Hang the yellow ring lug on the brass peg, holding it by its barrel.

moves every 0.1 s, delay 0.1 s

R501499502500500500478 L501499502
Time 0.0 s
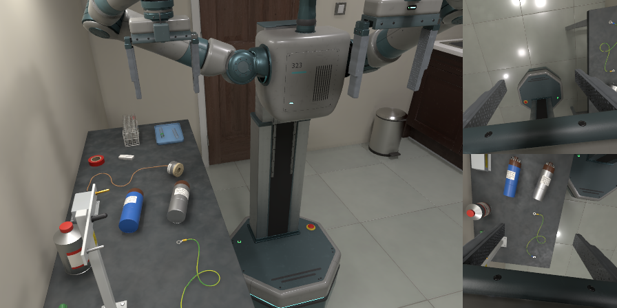C530 R462571442500600500597500525128e410533503 L578560409500600500403500474128e638521463

R501500502500501500500
R501501501500503500461e502495503
R501506500500511500500e503492506
R502513499500522500479e506483513
R502522498500535500500e507480515
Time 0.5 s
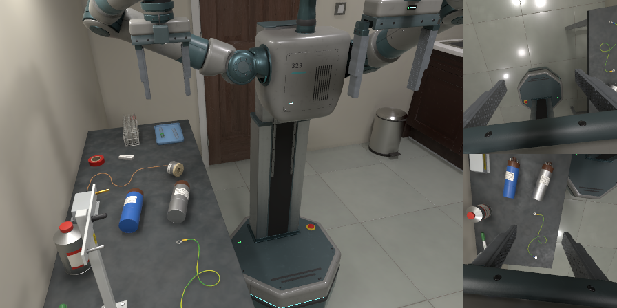C530 R462572442500600500598500522084e411532503 L578560409500600500403500475128e638521463

R502530497500547500479e508479515
R502535496499555500500
R502538495499560500478
R502539494499562500500e510482504
R502540494500563500500e513479500
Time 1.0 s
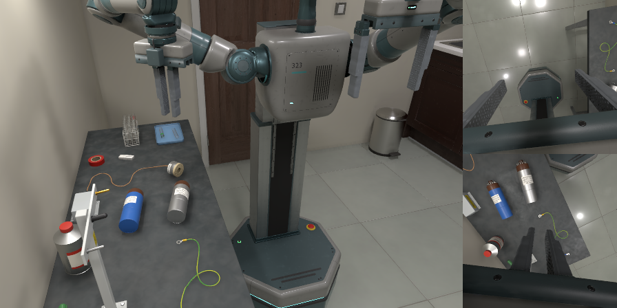C530 R462585439500600500589500454020e414525509 L578560409500600500403500475128e638521463

R502540495500563500500e515477497
R502540495500564500500e516477493
R502540495499564500500e517477490
R502540494499564500500e519477486
R502540494499563500500e521477481
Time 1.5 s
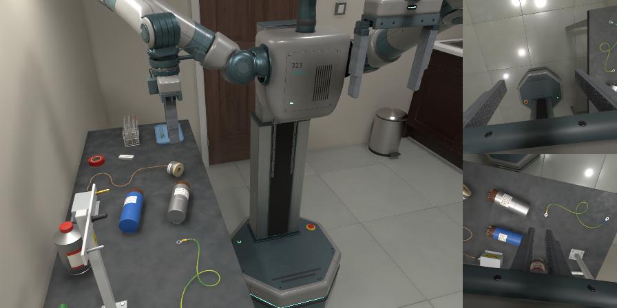C530 R463602437500600501521501402020e420516508 L578560409500600500403500475128e638521463

R502540494499563500500e523478477
R502540495499563500500e525479473
R503540495499563500500e527480468
R503539495499563500500e529481464
R502539494499563500500e531483459
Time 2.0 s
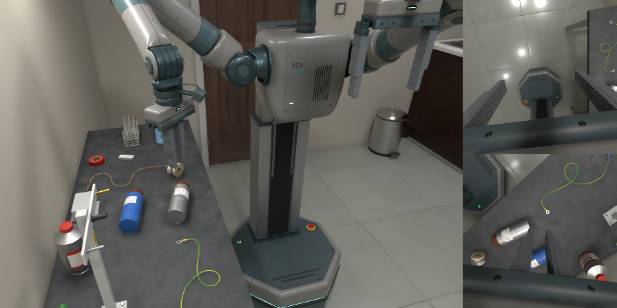C530 R463617434500600501446501416020e429506499 L578560409500600500403500475128e638521463

R502539494499563500500e529490457
R502539495499562500500e522498458
R502539495499561500500e520504458
R502538495499561500500e516509458
R502538495500560500500e520509456
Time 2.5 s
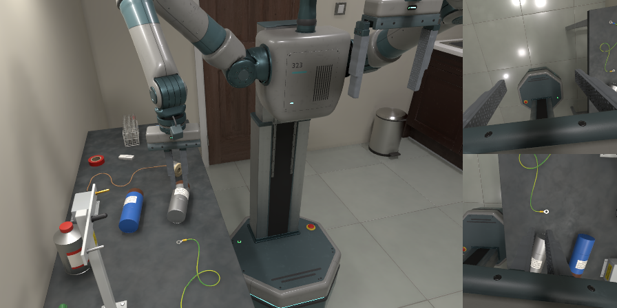C530 R464634431500600500400500494020e440502484 L578560409500600500403500474128e638521463

R502538495500560500500e518512456
R502538496500560500500e520514456
R501538497499560500500e518517457
R501538498499558500500e514520460
R501538500499554500500e508525464
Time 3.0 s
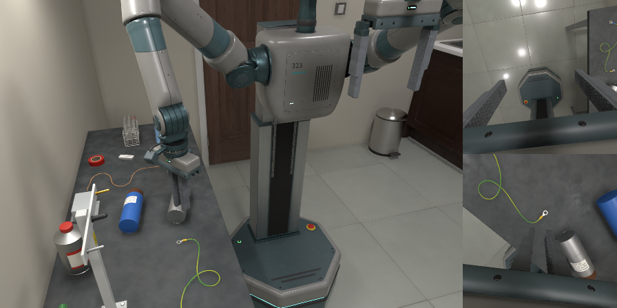C530 R465650429500600501428500569020e448506467 L578560409500600500403500475128e638521463

R501537501500546500500e503528468
R501533501500533500500e499527474
R501527501500521500500e496524480
R501518502e493519489
R501510502e492513495
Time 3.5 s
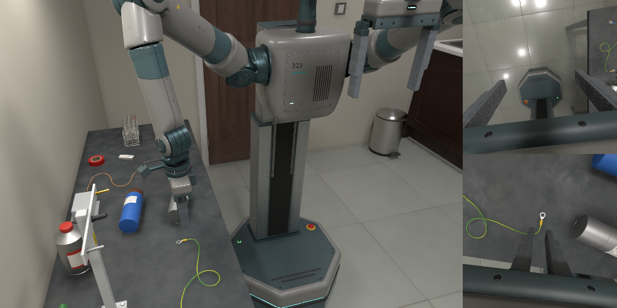C530 R465663429500600501471500596020e450516455 L578560409500600500403500475128e638521463

Re493508499
hold
hold
hold
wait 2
R501498502
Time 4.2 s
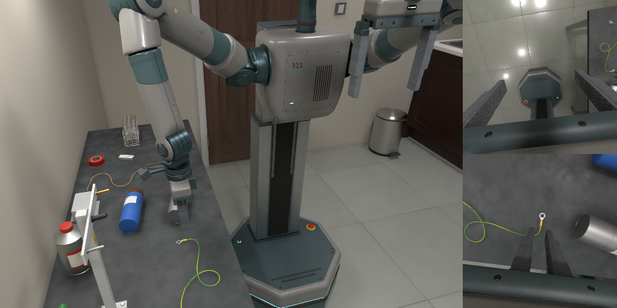C530 R465666429500600500474500597020e448518454 L578560409500600500403500475128e638521463

hold
hold
R501498502
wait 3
R501501502e496505499
R501503502e492508500
R500510503e487516499
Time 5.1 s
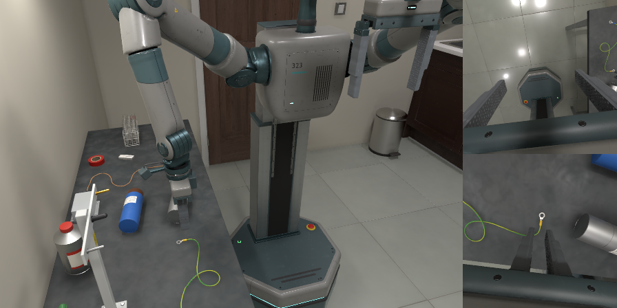C530 R465666429500600500474500597020e448518454 L578560409500600500403500475128e638521463

R500517503e482524497
R500525502e479532494
R500530501e484534489
R500530501e490532487
R500526501
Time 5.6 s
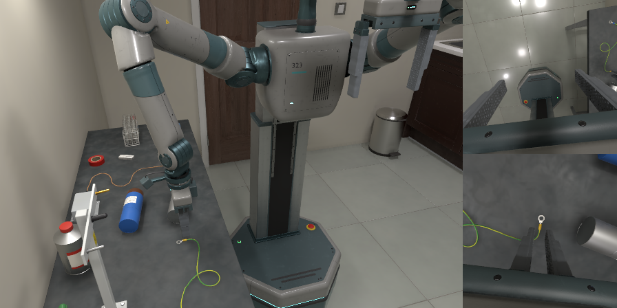C530 R464674429500600501474500597020e442526453 L578560409500600500403500475128e638521463

R501519501
R501513501
R501508502
hold
hold
